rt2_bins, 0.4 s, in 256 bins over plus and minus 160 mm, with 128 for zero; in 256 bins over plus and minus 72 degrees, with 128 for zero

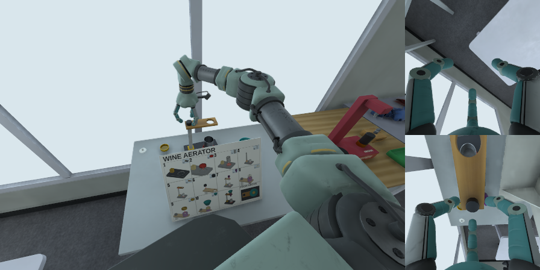R 643 -272 226, 0 1 -100, -64 77 1, 55, tips 0 -36 147, 31 18 147, -31 18 147. L 492 502 277, 1 -1 -100, -84 55 -1, 81, tips 0 48 146, 42 -24 147, -42 -25 147. Base. Head -29 44. Camera 99 -39 689, 63 -36 -69, -49 -87 0

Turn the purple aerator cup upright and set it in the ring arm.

0 114 178 137 127 128 127 144 128 128 128 128 128 128 128 128 128 128 128 128 128 128 128 108 128 128 128 128 128 128 128 128 128 128 128 128 128 128
